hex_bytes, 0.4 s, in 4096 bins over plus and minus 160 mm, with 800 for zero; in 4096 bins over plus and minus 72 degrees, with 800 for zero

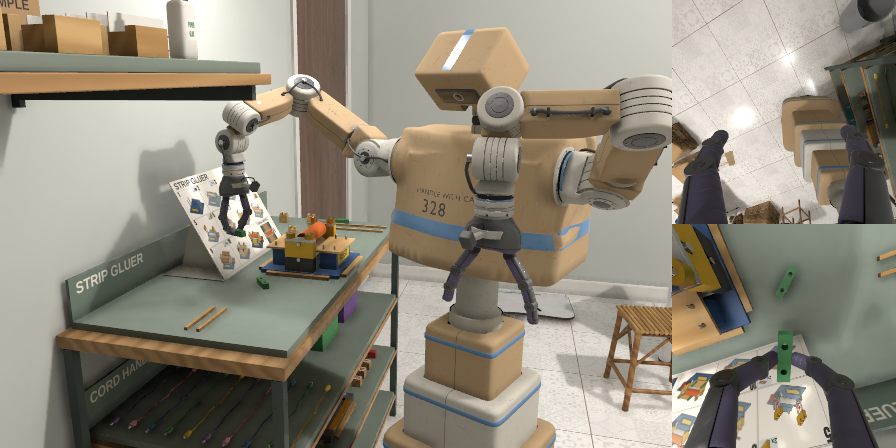R -273 396 1545, -1 100 -1, -62 -1 -78, 10, tips 0 -13 145, 0 14 146. L 244 359 899, 0 100 0, -75 0 66, 126, tips 0 75 146, 0 -74 147. Base. Camera 1354, 0 24 97, 100 1 0

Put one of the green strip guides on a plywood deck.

9313938678037F8683FFF800800800800800800800800800800800800000800800800800800800800800800
